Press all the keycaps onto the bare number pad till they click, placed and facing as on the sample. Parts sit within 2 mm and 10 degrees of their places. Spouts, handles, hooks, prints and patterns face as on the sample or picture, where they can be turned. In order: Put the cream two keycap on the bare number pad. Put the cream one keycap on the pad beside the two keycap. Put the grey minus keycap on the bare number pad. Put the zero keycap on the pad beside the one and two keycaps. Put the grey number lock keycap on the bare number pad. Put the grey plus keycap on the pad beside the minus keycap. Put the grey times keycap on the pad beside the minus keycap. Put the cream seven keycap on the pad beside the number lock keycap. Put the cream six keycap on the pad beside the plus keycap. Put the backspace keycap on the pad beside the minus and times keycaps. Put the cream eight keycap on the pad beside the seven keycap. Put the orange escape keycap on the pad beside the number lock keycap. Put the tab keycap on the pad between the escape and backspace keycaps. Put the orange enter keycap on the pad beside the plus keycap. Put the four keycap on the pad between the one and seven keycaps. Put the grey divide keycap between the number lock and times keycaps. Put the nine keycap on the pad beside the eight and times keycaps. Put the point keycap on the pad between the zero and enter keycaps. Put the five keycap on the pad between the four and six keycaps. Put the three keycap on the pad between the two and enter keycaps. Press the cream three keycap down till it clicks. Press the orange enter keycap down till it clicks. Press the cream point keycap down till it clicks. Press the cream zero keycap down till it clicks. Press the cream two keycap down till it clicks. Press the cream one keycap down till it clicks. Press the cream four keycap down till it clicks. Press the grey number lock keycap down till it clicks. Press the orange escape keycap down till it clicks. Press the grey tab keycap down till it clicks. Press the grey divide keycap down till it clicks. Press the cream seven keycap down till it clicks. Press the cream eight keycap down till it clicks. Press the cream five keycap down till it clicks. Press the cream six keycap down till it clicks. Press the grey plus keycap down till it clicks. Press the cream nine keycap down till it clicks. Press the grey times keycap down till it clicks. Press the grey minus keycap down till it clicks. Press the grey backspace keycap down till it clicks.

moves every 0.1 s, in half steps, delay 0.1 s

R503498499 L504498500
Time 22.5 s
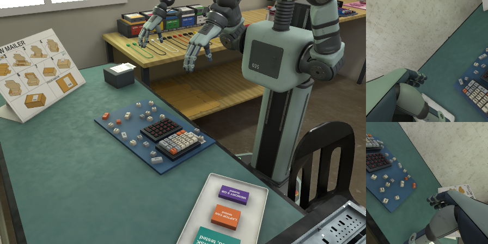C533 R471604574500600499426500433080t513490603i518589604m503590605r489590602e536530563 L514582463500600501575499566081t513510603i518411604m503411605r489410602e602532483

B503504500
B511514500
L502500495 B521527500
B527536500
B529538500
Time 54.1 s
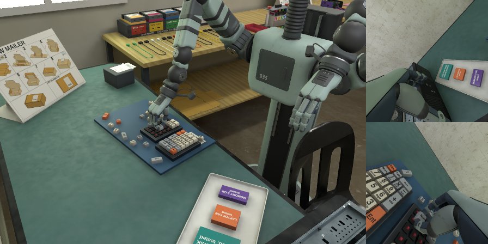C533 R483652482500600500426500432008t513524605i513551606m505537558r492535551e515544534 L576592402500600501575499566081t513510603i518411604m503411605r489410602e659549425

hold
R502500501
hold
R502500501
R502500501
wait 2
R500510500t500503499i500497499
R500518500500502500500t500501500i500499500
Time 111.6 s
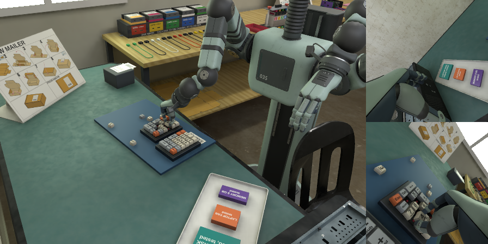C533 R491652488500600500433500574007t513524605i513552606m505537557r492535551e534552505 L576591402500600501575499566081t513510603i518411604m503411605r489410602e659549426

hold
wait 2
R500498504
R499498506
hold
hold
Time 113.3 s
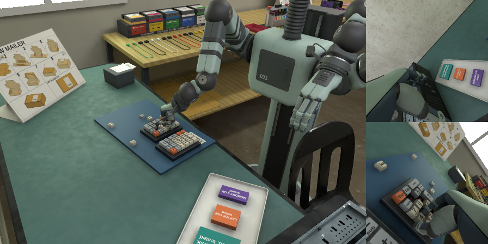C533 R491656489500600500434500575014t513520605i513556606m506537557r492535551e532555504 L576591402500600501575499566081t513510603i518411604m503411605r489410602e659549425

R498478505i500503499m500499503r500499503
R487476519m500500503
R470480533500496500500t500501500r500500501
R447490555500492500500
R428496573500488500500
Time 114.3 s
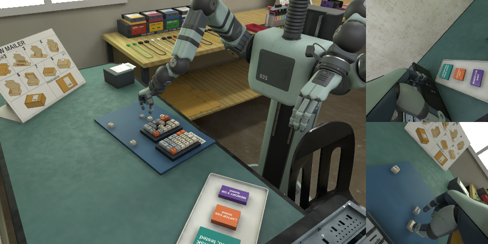C533 R465653514500600500425500566017t513519605i513560605m506536562r492534555e518550520 L576591403500600501575499566081t513510603i518411604m503411605r489410602e659549425

R486538516499498502500
R496524505
hold
hold
hold
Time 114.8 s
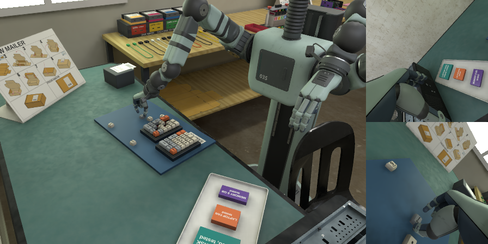C533 R461660517500600500424500565016t513519605i513560605m506536563r492534555e514554520 L576592402500600501575499566081t513510603i518411604m503411605r489410602e659549425

hold
hold
R502498501
R503498499
hold
hold
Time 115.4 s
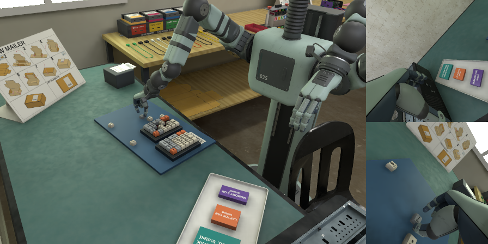C533 R462660517500600500424500565016t513519605i513560605m506536563r492534555e515554520 L576591402500600501575499566081t513510603i518411604m503411605r489410602e659549425

R501500503
hold
R501506503t500505499i500498500
R502518501500498500500t500506499i500496500
R500520500t500506500
R500512500i500496500
Rt500503500i500496500
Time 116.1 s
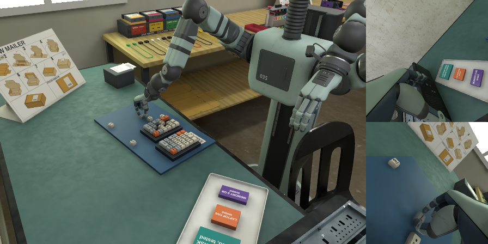C533 R462663517500600500423500564008t513525605i513556605m506536563r492534555e513557519 L576592402500600501575499566081t513510603i518411604m503411605r489410602e659549425

R501500503t500504500i500496500
Rt500501500i500499500
Rt500504499i500496499m500500499
R502490501500498500500m500500497r500500498
R503472499500496500500t500506499i500495499
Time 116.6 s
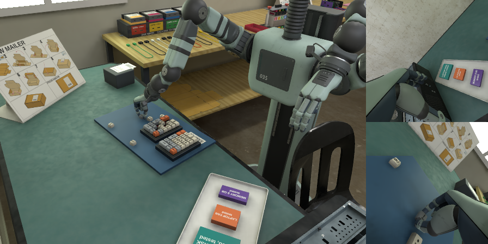C533 R462662517500600500423500564006t513526605i513554605m506537561r492534555e514556519 L576592402500600501575499566081t513510603i518411604m503411605r489410602e659549425

R509456489500482500500t500505499i501495499m500500497r500500497
R519444471500460500500m500500498
R530452452501436498500m500500498r500501498
R537476435501416498500
R541494426501404498500
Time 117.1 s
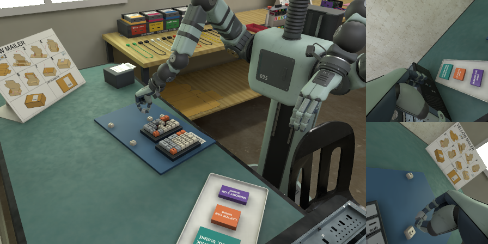C533 R468651506500600501402500521006t512526605i513554605m506537558r492535551e522544523 L576591402500600501575499566081t513510603i518411604m503411605r489410602e659549425

R545500423498400499500
R543500427498402499500
R540502434501410498500
R530504447500428500500
R518506469498454499500
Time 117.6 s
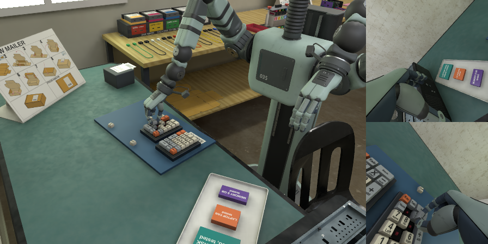C533 R479652487500600500420500441006t512526605i513554605m506537558r492535551e520542531 L576591403500600501575499566081t513510603i518411604m503411605r489410602e659549425

R508504486499478497500
R503500497500492500500
hold
hold
hold
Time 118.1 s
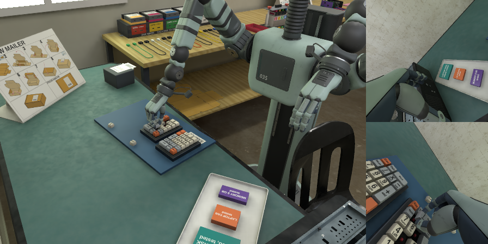C533 R480652485500600500426500433006t512526605i513554605m506537558r492535551e518543532 L576591402500600501575499566081t513510603i518411604m503411605r489410602e659549425

hold
hold
R501500503
hold
R501500503
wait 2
R504502502500498500500t500502499i500498499
R504506502t500499500i500499500
Ri500501500
R502502501i500501500
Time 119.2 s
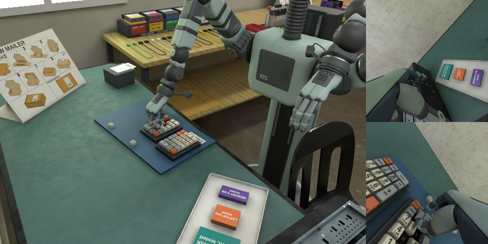C533 R480653485500600500427500432007t512525605i513554605m506537558r492535551e518543532 L576591402500600501575499566081t513510603i518411604m503411605r489410602e659549425

Rt500499500i500501500
Ri500502500
Rt500495500i500505500
R501498503t500494500m500500502r500499502
R501488503i500503500m500499503r500499503
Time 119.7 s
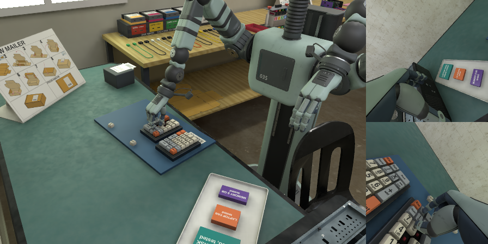C533 R481653485500600500427500432012t512522605i513558606m506537558r492535551e518544532 L576591402500600501575499566081t513510603i518411604m503411605r489410602e659549425

R497478503m500500504r500499504
R483476508498514499500
R463478514498530499500
R433488523500550500500
R410494530502568501500
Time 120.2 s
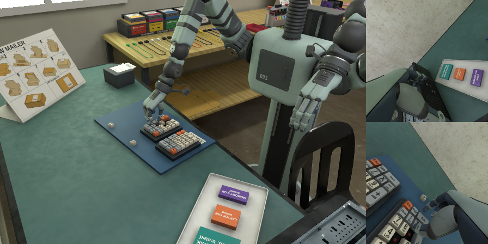C533 R474648487500600500417500444017t512519605i513560606m506536562r492533555e520542531 L576591403500600501575499566081t513510603i518411604m503411605r489410602e659549425

R400498535500580500500
R397498536499582502500
R397498536499582502500
R400502535499580502500
R413522529499570502500
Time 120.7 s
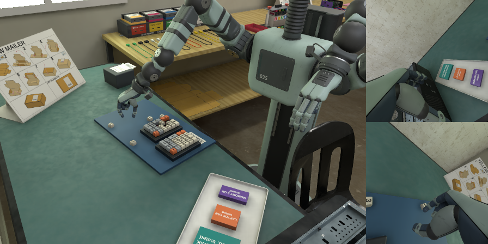C533 R446649496501600500401501517017t512519605i513560606m506537562r492534555e513555521 L576591402500600501575499566081t513510603i518411604m503411605r489410602e659549425

R430544524499556502500
R457548514501534503500
R482542507501514503500
R497522503
hold
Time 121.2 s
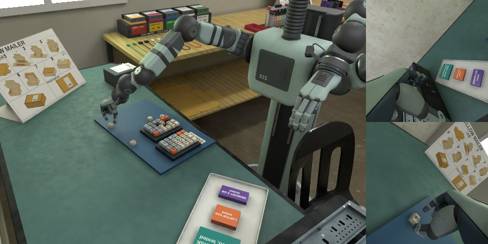C533 R433660500500600500414500551017t512519605i513560606m506537562r492534555e506572515 L576592402500600501575499566081t513510603i518411604m503411605r489410602e659549426

hold
hold
hold
hold
R500510500t501505500i500496500
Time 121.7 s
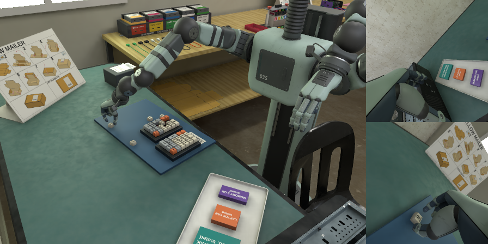C533 R433660500500600500414500551017t512519605i513560606m506537562r492534555e506572515 L576591402500600501575499566081t513510603i518411604m503411605r489410602e659549426

R500520500t501507500i500494500
R500516500
R500506500t500505500i500494500
Rt500505500i500494500
Rt500501499i500498499
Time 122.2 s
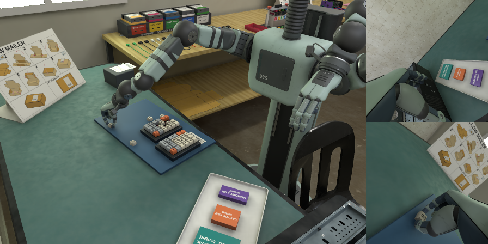C533 R432663500500600500414500551007t513525605i513554606m506537562r492534555e506575515 L576591402500600501575499566081t513510603i518411604m503411605r489410602e659549426

Rt500505498i500495498m500500499r500500499
R501498503i501496498m500500498r500500498
R504482502t500507499i501494499m500500497
R513462501498502499500r500500498
R537446496498506499500
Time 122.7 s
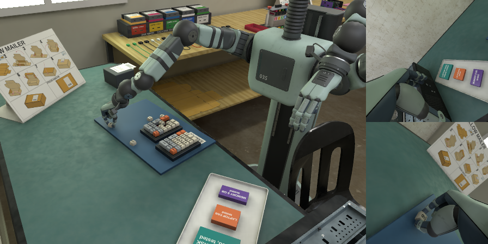C533 R433661500500600500414500551006t513526605i513553606m506537560r492534553e507571515 L576592402500600501575499566081t513510603i518411604m503411605r489410602e659549426

R562444492500512500500m500500498r500501498
R590462489500516500500
R608486484500520500500
R614496485501522498500
R614500485501522498500
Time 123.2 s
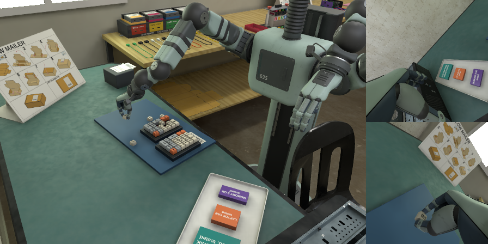C533 R455651496500600500422500562006t512526605i513553606m506537558r492535551e518557513 L576591402500600501575499566081t513510603i518411604m503411605r489410602e659549426

R607502486500520500500
R595504487500518500500
R565504491500512500500
R537504496501506498500
hold
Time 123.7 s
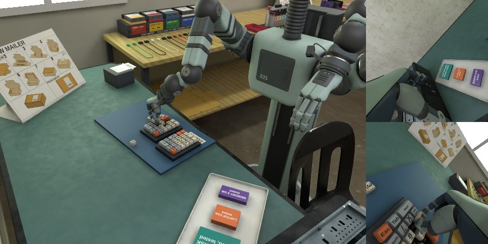C533 R479652493499600500432500573006t512526605i513553606m506537558r492535551e525554510 L576591402500600501575499566081t513510603i518411604m503411605r489410602e659549425

R504502502
R501500503
hold
Rt501504499i501496499
R500504500t500501500i500498500
R498510499t500499500i500501500
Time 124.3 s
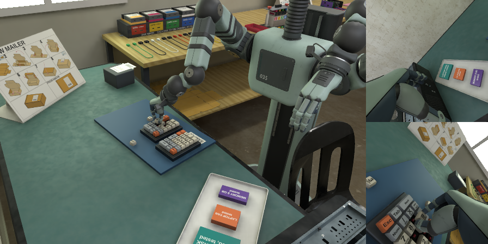C533 R480652493500600500432500574006t513526605i513553606m506537558r492535551e525554509 L576592402500600501575499566081t513510603i518411604m503411605r489410602e659549425

R500508500
R499504502t500499500i500501500
R501502503t500499500i500501500
Rt500497500i500503500
Rt500494499i500506499m500500501r500500501
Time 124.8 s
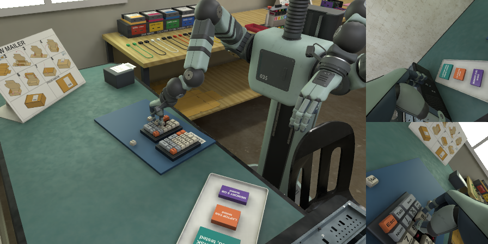C533 R480654492500600500432500574009t512524605i513555606m506537557r492535551e524555509 L576592402500600501575499566081t513510603i518411604m503411605r489410602e659549425

R499498502t500494499m500500502r500499503
R499488502i499503500
R499478506t500499500m499500504r500500503
R496476520500498500500
R487480536500494500500
